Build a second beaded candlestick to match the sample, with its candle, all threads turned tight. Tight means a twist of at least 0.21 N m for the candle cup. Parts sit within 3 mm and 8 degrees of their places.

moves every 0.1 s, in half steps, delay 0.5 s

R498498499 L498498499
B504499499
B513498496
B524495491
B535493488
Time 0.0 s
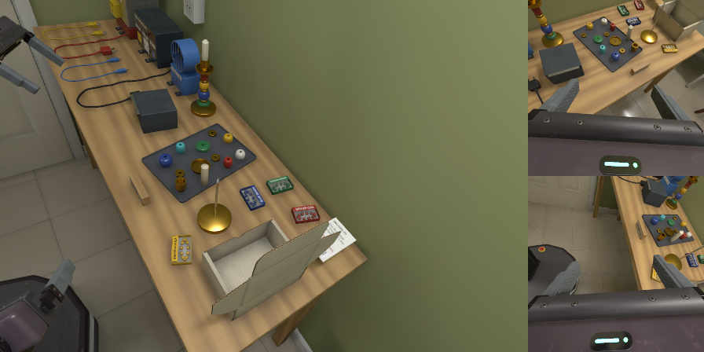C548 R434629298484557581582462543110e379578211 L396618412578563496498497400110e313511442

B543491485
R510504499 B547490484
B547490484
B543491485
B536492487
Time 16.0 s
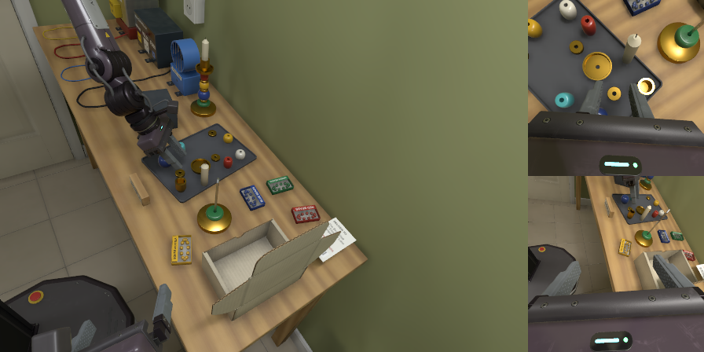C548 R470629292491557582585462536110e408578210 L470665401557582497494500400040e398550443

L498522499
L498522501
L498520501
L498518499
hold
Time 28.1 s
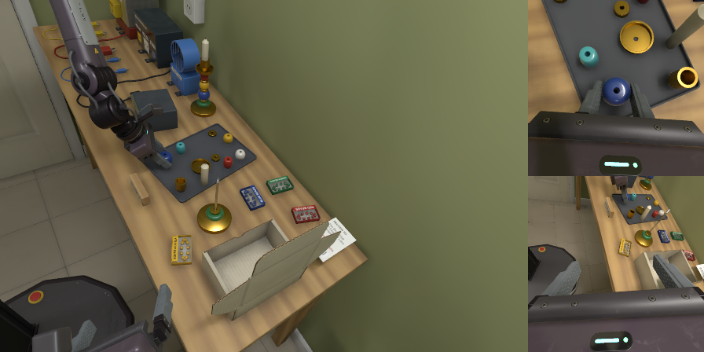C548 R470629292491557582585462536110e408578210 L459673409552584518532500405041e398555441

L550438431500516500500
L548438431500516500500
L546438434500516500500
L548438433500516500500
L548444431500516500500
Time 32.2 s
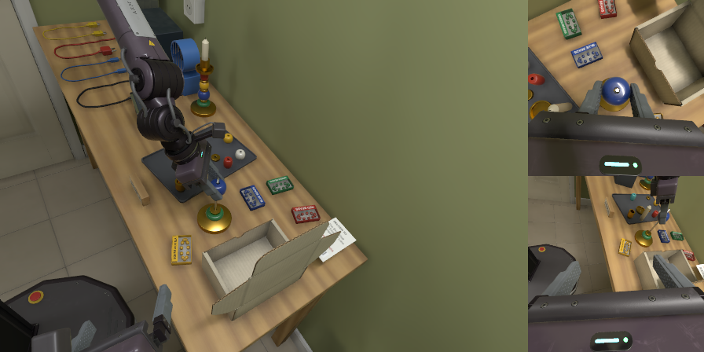C548 R470629292491557582585462536110e407578210 L498650367555584500501500400041e425553427

L496514501
L496506501
hold
hold
L499500502500500500510
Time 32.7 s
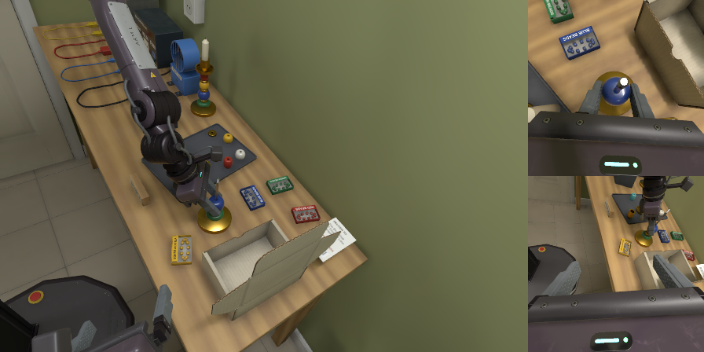C548 R470629292491557582585462536110e407578210 L498664367555583500500500400041e426560421

hold
hold
hold
hold
hold
L492492500
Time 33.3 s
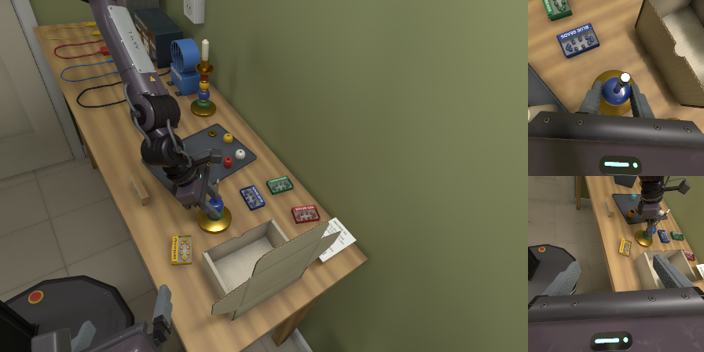C548 R470629292491557582585462536110e407578210 L498666367555583500500500400041e426561421

L482480501
L473464514e489476528
L464448535499498498500e475462546
L469448562499496498500
L486460587499494498500
L499474602501494496500
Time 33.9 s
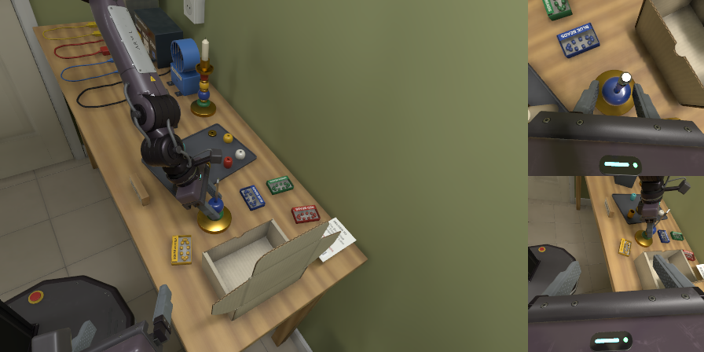C548 R470629292491557582585462536110e407578210 L498666367555583500500500400051e426561421

L504486607501494496500
L504500607501494496500
L505514604501492496500
L502528601501492496500
L501538595499494496500e490504503
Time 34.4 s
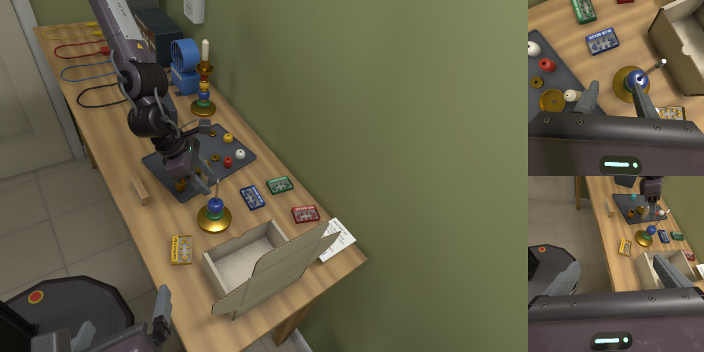C548 R470629292491557582585462536110e407578210 L491654379556583502503500400051e418552433

L500536579499496496500
L502524553501496496500
L500514529
L499504511
hold
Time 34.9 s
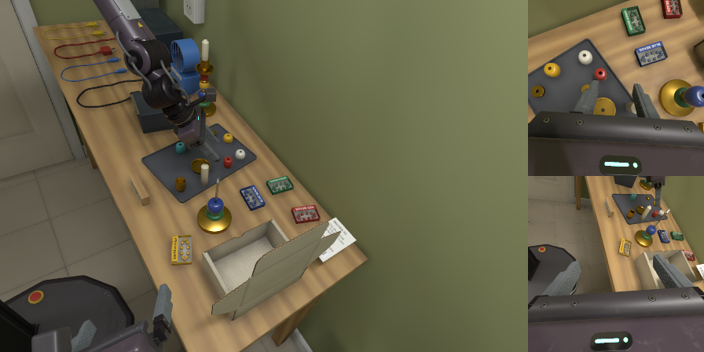C548 R470629292491557582585462536110e407578210 L493656408559580506510500400051e407548441

hold
hold
hold
L498496499
hold
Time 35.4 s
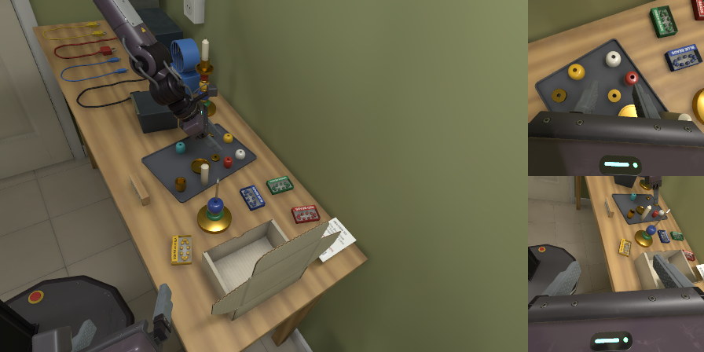C548 R470629292491557582585462536110e407578210 L494662421561579508512500401051e406549440

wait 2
L498510501
L498522501
L498536499
L499544498
L498544499
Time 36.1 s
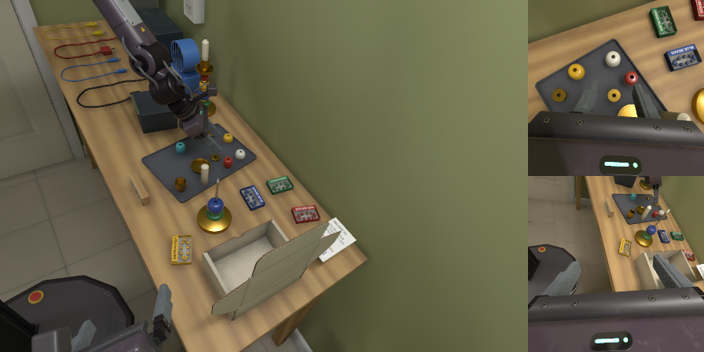C548 R470629292491557582585462536110e407578210 L494662421561579508513500401051e406549440

L498538499
L498528499
L498516499
hold
L498500501
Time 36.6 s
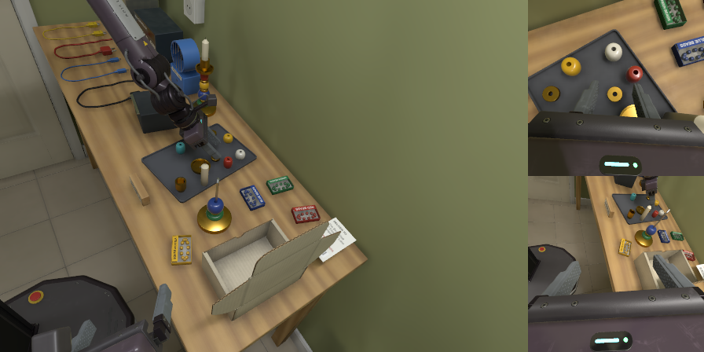C548 R470629292491557582585462536110e407578210 L494671421561579508512500401051e409554437

hold
hold
L498498499500500500471
hold
L498498501
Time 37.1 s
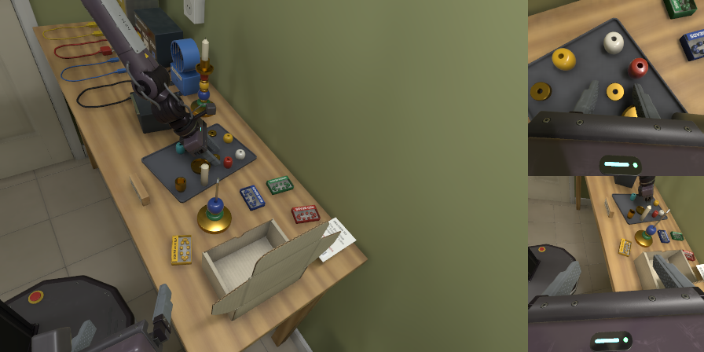C548 R470629292491557582585462536110e407578210 L494676421561579508513500401051e411559434

hold
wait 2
L498496501
L498484501
L499466498
L499442488
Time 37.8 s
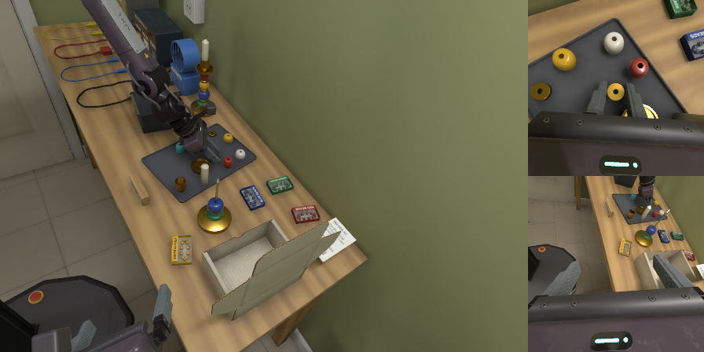C548 R470629292491557582585462536110e407578210 L493676421561579508513500401027e411559434

L497424472500502500500
L496424447500504500500e495458520
L496434424500506500500
L497438414500506500500
L497438414500506500500
L497438414500506500500
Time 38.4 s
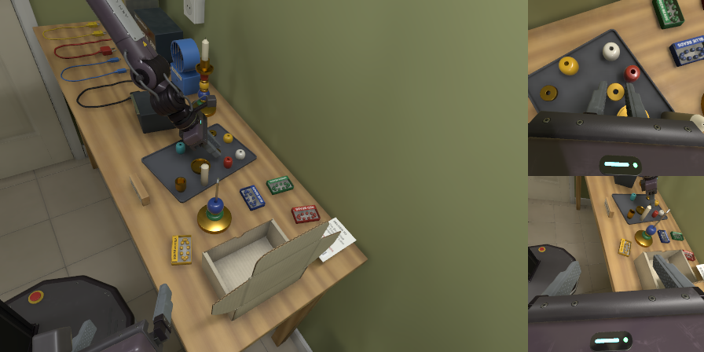C548 R470629292491557582585462536110e407578210 L494667419561579508513500401027e409554437

L495440414500506500500
L496440416500506500500
L495442414498506501500
L497448414498506501500e540494479
L497458418500504500500
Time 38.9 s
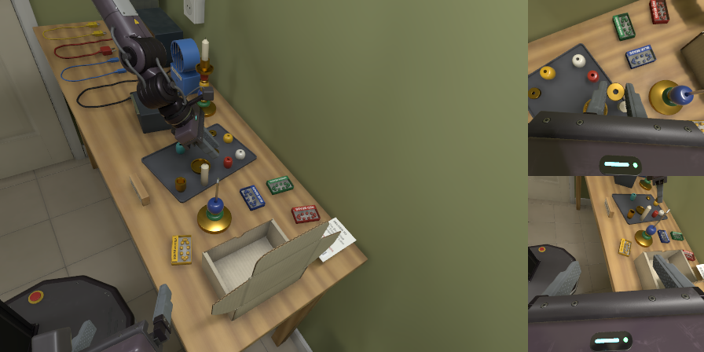C548 R470629292491557582585462536110e407578210 L493649398561579505507500400027e408546441

L497474436
L497488457500502500500
L497496480
hold
hold
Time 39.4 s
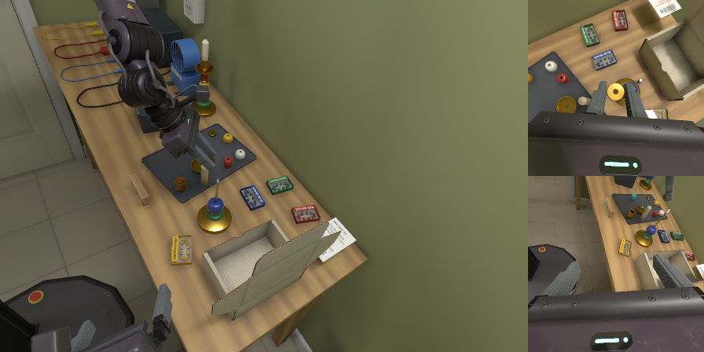C548 R470629292491557582585462536110e407578210 L492634375561579501502500400027e414544438

hold
hold
hold
hold
L496500501
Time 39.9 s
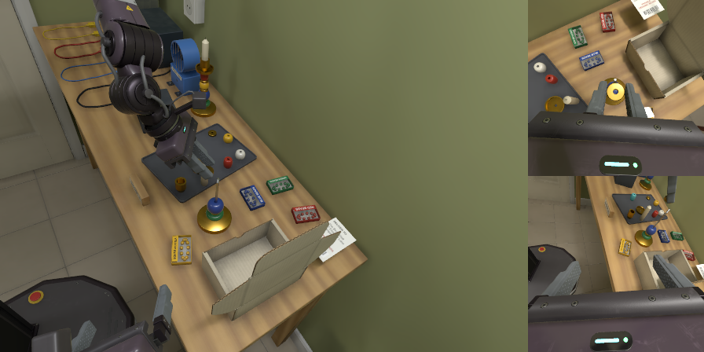C548 R470629292491557582585462536110e407578210 L492631366561579500501500400027e420546434

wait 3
L513500503
L528502503
L529502500
L521504501
L510506499
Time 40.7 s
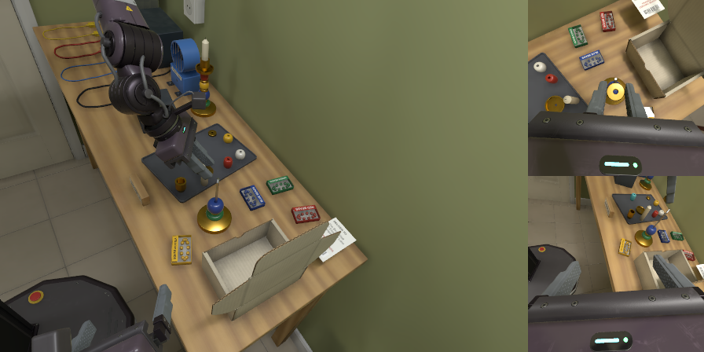C548 R470629292491557582585462536110e407578210 L492632367561579500501500400027e420546434

L500510500
L497514503
L497516503
L496520501
L498524501
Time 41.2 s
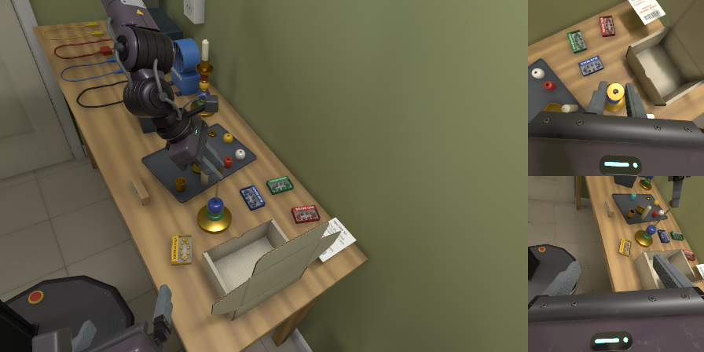C548 R470629292491557582585462536110e407578210 L498633367561579500501500400027e423546432

L498536501
L496548499
L498556501
L498558501
L497550503
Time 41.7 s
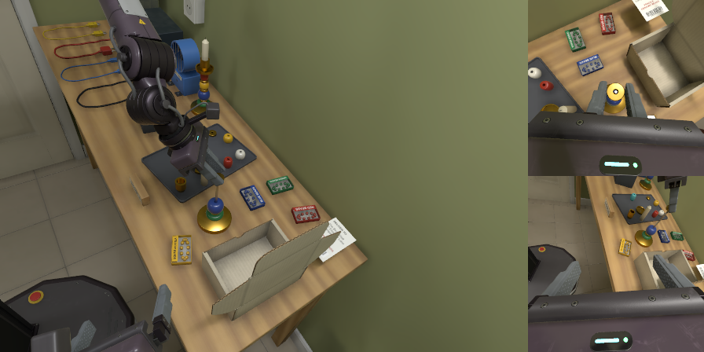C548 R470629292491557582585462536110e407578210 L498637367561579500501500400027e423548431

L496538501
L498524501
L496514501
hold
L499500502
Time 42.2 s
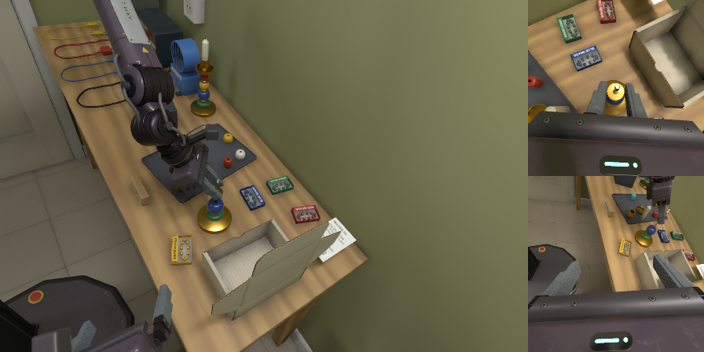C548 R470629292491557582585462536110e407578210 L498651367561579500501500400027e425554427

hold
hold
L496500501500500500517
hold
hold
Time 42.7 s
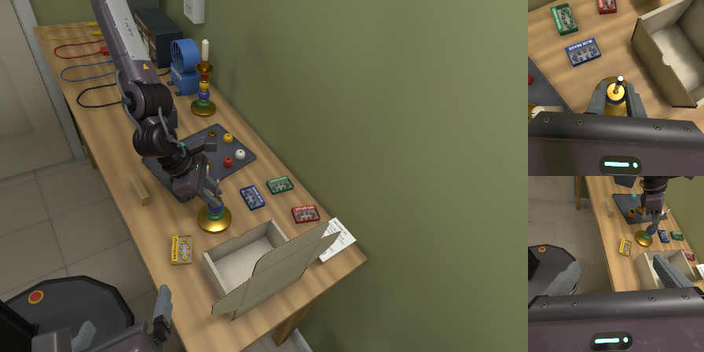C548 R470629292491557582585462536110e407578210 L498657367561579500500500400027e425556424

hold
hold
hold
L496496501
L485490500
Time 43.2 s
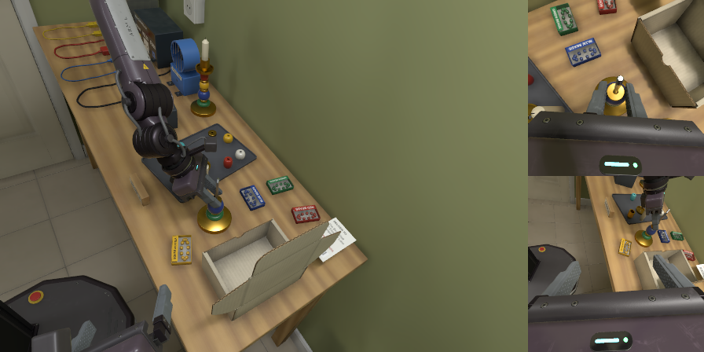C548 R470629292491557582585462536110e407578210 L498657367561579500500500400027e425557424

L470480504
L452470513500498500500
L444464532500494500500e469472539
L465472563500486500500e467472538
L496486592499480498500
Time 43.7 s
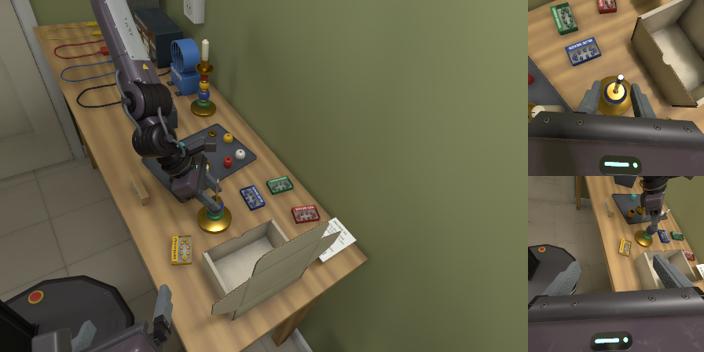C548 R470629292491557582585462536110e407578210 L498657367561579500500500400044e425557425

L514502606499476498500
L521508608500476500500
L520512606502476499500
L518516605501476498500
L518520605499478498500
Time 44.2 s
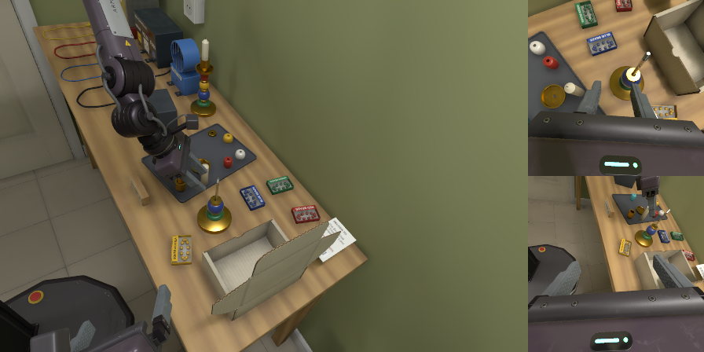C548 R470629292491557582585462536110e407578210 L488650377561579505508500400044e418551433

L518520605500476500500
L517520603502476499500e505502497
L517522603501478498500
L519520601499478498500
L515518593500478500500
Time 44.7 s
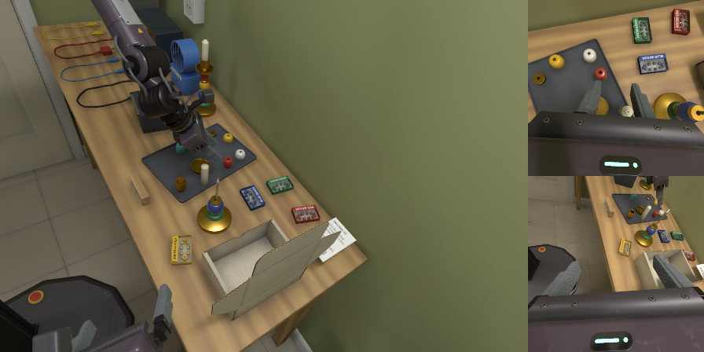C548 R470629292491557582585462536110e407578210 L494654406559578519530500405044e411549438

L511512570502484499500
L505508542502490499500
L501502518
hold
L498498501
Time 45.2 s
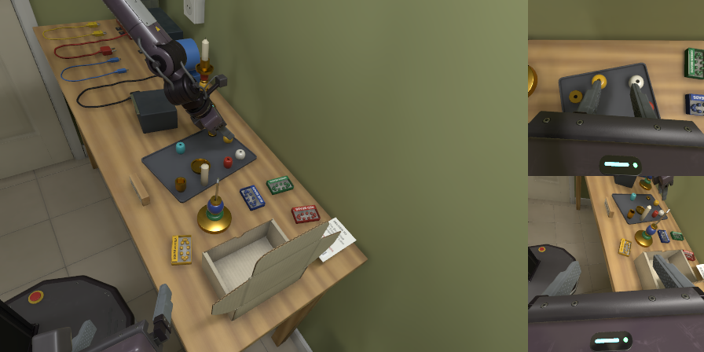C548 R470629292491557582585462536110e407578210 L500660435554578531550500414044e411551438

hold
L498500499
L498508499
L498520499
L498534499
L499544498
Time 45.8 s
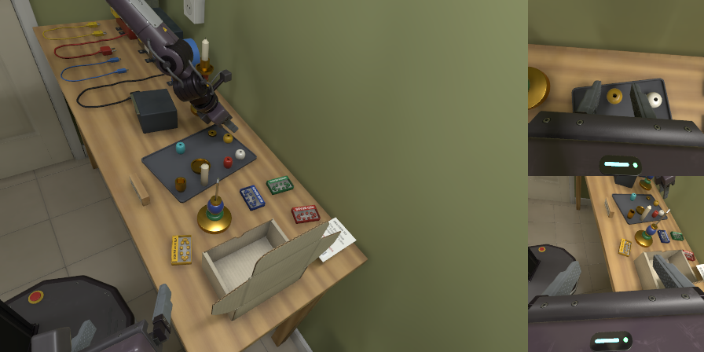C548 R470629292491557582585462536110e407578210 L501662443552578535556500417044e412553436

L498546501
L498538501
L498526501
L498516499
hold
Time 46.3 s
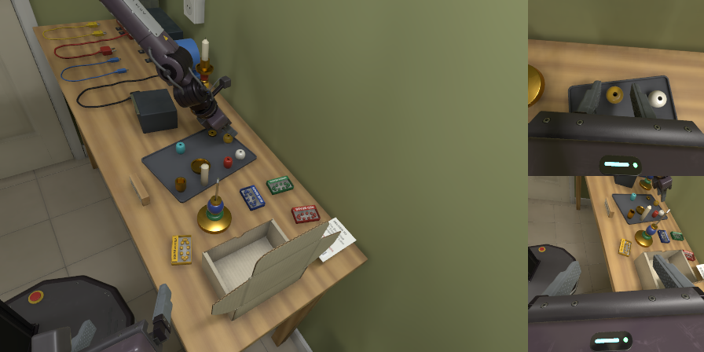C548 R470629292491557582585462536110e407578210 L501668443552578535556500417044e413556434

L496500499
hold
hold
L498498501500500500482
hold
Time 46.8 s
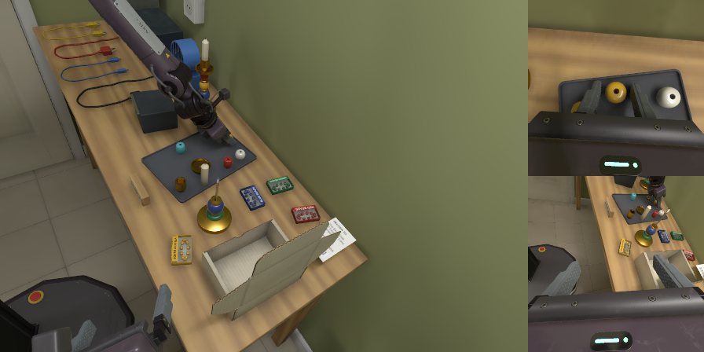C548 R470629292491557582585462536110e407578210 L501676443552578535556500417044e416562429

hold
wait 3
L498496499
L499482498
L499462496
L497440480500504500500
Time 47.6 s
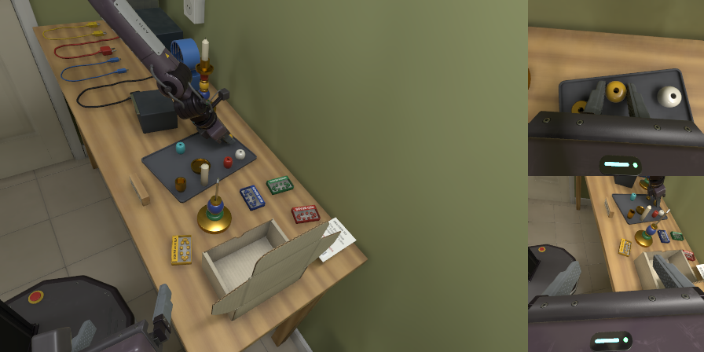C548 R470629292491557582585462536110e407578210 L501676443552578535556500417031e416562429

L493424460500508500500e485450535
L490430432500514500500e485454529
L486444411500518500500e490470517
L485452398500520500500e496480509
L486452396500520500500e500482506
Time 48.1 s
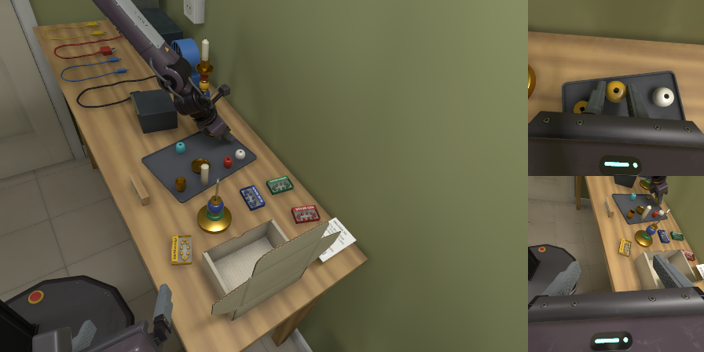C548 R470629292491557582585462536110e407578210 L501671442552578535555500417030e415560431

L487452398500520500500e503486503
L487450398498520499500e506488500
L487450398498520501500
L485450398500520500500
L485450398500520500500
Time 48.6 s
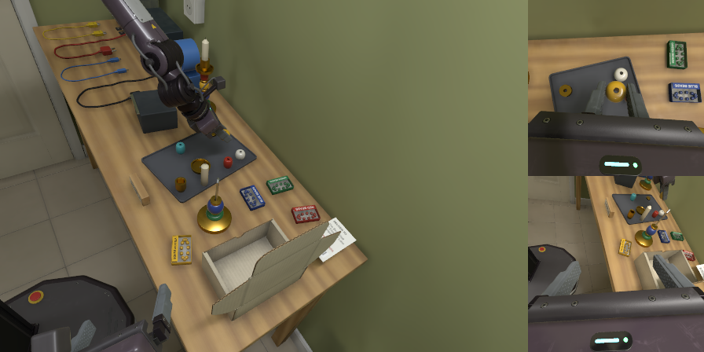C548 R470629292491557582585462536110e407578210 L498654420557578527542500409030e411549438

L485452398500520500500
L486458400500520500500
L487466406500518500500e535504478
L488478426500514500500e534502479
L491488453500508500500
